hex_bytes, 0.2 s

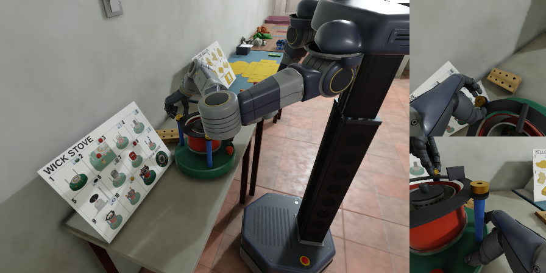R 53 629 844, -51 80 -32, -60 -7 80, 76, tips 16 1 125, 23 92 126, 6 92 125, -10 41 66, -21 39 59. L -128 490 816, -1 100 0, 92 1 -38, 32, tips 15 -23 125, 24 -70 125, 6 -70 125, -10 -40 66, -21 -39 59. Base. Camera 700, -3 59 80, 100 4 0

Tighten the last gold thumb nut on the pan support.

8008008008008008003AD8008008008008008008008008008008008008008008007F88047FE806807837C4B8027B580080082780D800841800800800800800800800800800800
